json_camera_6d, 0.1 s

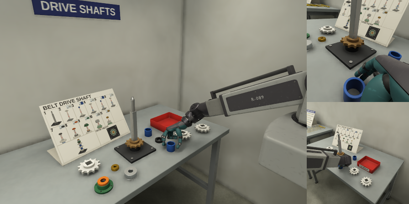R 91 226 965, -18 97 -14, -92 -12 37, 60, tips 15 10 122, 24 85 123, 6 85 123, -9 31 78, -18 32 68. Base. Camera 560, -1 -94 -33
{"arm": {"position": [0.091, 0.226, 0.965], "rotation": [-0.345, -0.200, -0.917, -0.921, -0.119, 0.372], "gripper": 0.060, "thumb": [0.015, 0.010, 0.122], "index": [0.024, 0.085, 0.123], "middle": [0.006, 0.085, 0.123], "ring": [-0.009, 0.031, 0.078], "little": [-0.018, 0.032, 0.068]}, "base": [0.000, 0.000, 0.000]}

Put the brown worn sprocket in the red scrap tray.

{"arm": {"position": [0.092, 0.216, 0.961], "rotation": [-0.345, -0.200, -0.917, -0.921, -0.119, 0.372], "gripper": 0.066, "thumb": [0.015, 0.006, 0.122], "index": [0.024, 0.090, 0.123], "middle": [0.006, 0.090, 0.123], "ring": [-0.009, 0.031, 0.078], "little": [-0.018, 0.033, 0.071]}, "base": [0.000, 0.000, 0.000]}
